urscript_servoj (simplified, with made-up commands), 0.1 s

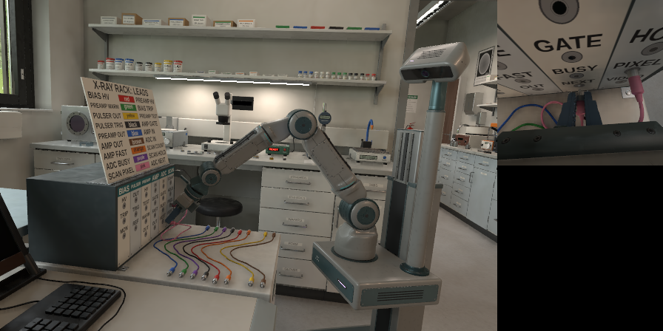R joints 5 33 -5 95 -19 15 30, 720 -126 55, 58 -22 -79, -36 -93 -1, 12. Torso joints 301. Base. Camera 712 1079 439, -21 -97 -15, -98 21 6
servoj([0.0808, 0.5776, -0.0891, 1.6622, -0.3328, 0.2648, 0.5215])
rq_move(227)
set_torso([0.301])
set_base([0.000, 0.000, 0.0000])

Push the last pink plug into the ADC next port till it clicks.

servoj([0.0930, 0.5829, -0.0748, 1.6474, -0.3279, 0.2831, 0.5115])
rq_move(255)
set_base([0.000, 0.000, -0.0003])
